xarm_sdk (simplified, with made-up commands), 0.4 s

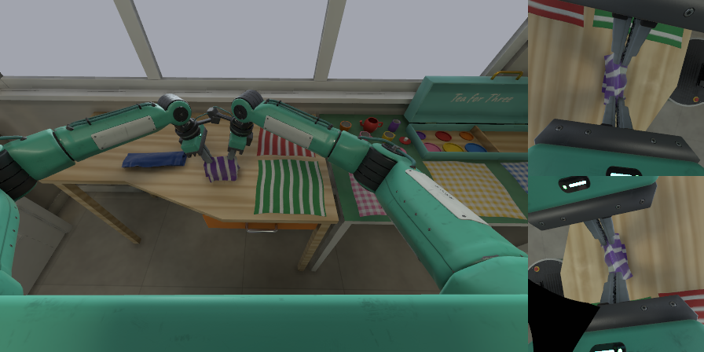R 637 114 861, 1 34 -94, 100 0 1, 3. L 632 194 849, 2 -25 -97, -100 0 -2, 4. Base. Head 0 52. Camera 131 1 1396, 61 0 -79, 0 -100 0
right.set_servo_cartesian([636.6, 114.2, 861.2, 179.3, -19.8, 90.0])
right.set_gripper_position(20)
left.set_servo_cartesian([632.0, 193.6, 849.0, -178.9, -14.3, -90.2])
left.set_gripper_position(30)
base.move(0.0, 0.0, 0.0)
head.move(-0.1, 52.0)

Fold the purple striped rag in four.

right.set_servo_cartesian([628.5, 116.2, 858.0, 177.8, -19.7, 90.6])
right.set_gripper_position(10)
left.set_servo_cartesian([624.0, 193.4, 846.8, -177.9, -14.3, -90.4])
left.set_gripper_position(7)
